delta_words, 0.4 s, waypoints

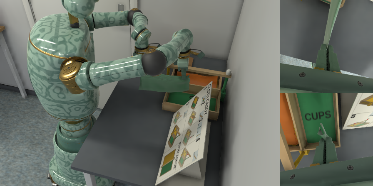R 217 760 981, 14 99 -2, -18 0 -98, 3. L 20 761 1016, 7 100 -2, -18 -1 -98, 3. Base. Camera 971, 0 66 75, 100 0 0

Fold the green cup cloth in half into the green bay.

R up 1 open 3 L near 1 tipleft 1 open 3 B516509504
